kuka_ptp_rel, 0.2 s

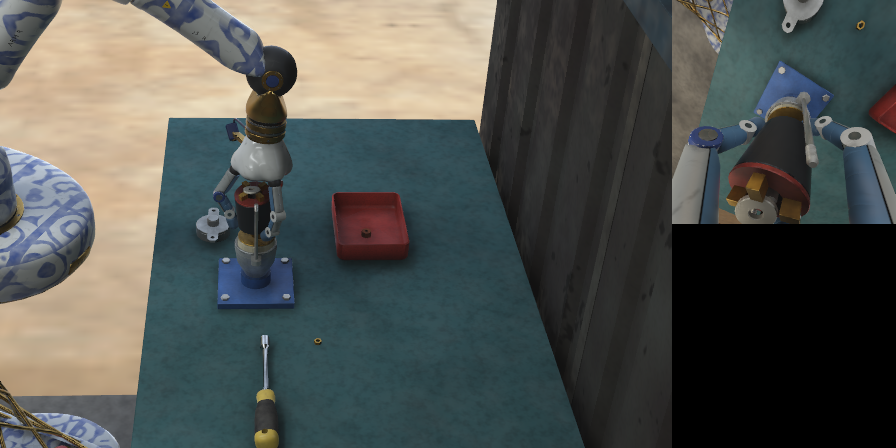R joints -13 29 8 99 -10 58 1, 494 128 125, -5 -11 -99, 90 43 -9, 47, tips 0 -32 146, 25 15 145, -28 16 146. Torso joints 524. Base. Camera 1089 -1169 1113, -28 77 -57, 93 36 4

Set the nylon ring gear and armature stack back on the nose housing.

PTP_REL {A1 -0.76, A2 0.46, A3 -0.33, A4 -0.63, A5 -0.81, A6 0.81, A7 0.90}
GRIP(32.0)
